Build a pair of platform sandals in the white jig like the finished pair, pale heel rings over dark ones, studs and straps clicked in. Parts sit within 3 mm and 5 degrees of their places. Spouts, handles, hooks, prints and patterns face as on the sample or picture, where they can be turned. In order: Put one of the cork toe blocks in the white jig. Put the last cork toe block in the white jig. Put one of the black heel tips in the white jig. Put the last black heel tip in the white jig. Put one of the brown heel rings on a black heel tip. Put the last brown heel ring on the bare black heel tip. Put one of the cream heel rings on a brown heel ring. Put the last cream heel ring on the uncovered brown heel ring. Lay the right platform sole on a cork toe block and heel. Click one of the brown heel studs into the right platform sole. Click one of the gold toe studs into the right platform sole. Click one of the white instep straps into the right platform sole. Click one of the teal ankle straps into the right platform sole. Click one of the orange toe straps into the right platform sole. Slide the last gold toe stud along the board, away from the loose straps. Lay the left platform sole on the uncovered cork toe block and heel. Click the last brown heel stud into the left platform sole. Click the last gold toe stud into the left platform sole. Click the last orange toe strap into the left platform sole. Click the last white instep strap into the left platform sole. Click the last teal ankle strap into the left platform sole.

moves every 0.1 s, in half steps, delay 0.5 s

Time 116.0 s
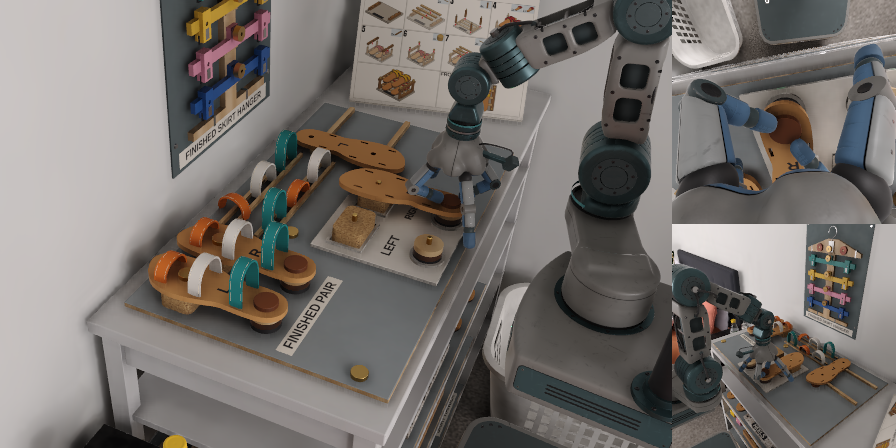C535 R564702549501600500402501480028t500476626i611500648m500524625r389500648e619594531

hold
hold
hold
R500502500
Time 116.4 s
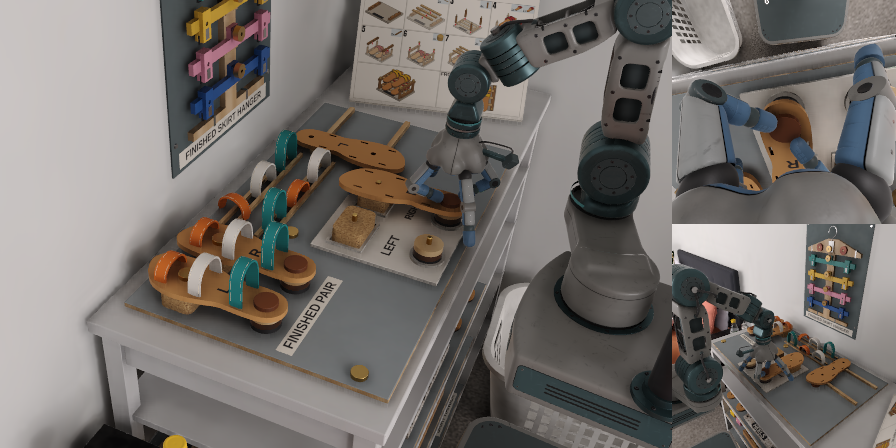C535 R564701549500600500402500480028t500476627i611500648m500524627r389500648e620594531

R500504500
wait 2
Rm500497498
Rt500501500m500499499
Rt500499500m500501500
Rt500496500m500503500
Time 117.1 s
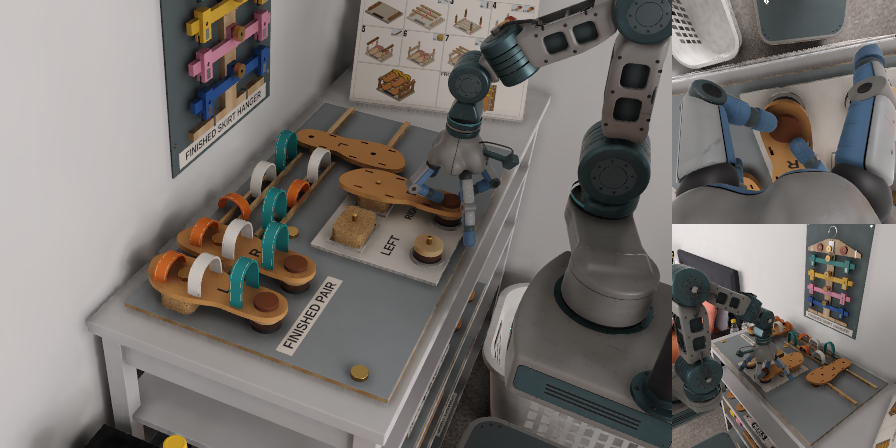C535 R564701549500600500402500480028t500476627i611500648m500524627r389500648e620594531

Rt500494500m500506500
Rt500492501i506500496m500509500r494500496
Ri509500493r491500493
Ri510500492m500504500r490500492
Ri507500494r493500494
Ri505500496r495500496
hold
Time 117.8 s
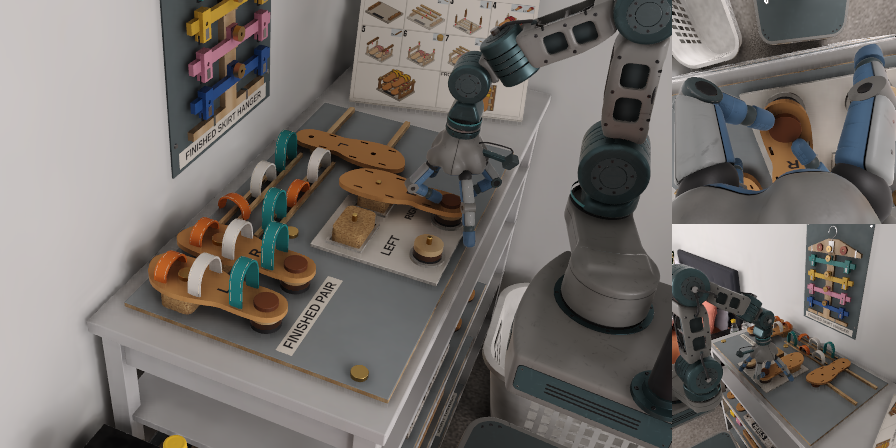C535 R564701549500600500402500480037t500471627i611500648m500528627r389500648e620594531

hold
R500482500t500505499m500495500
R496464500500498500500
R476448495500496500500m500495500
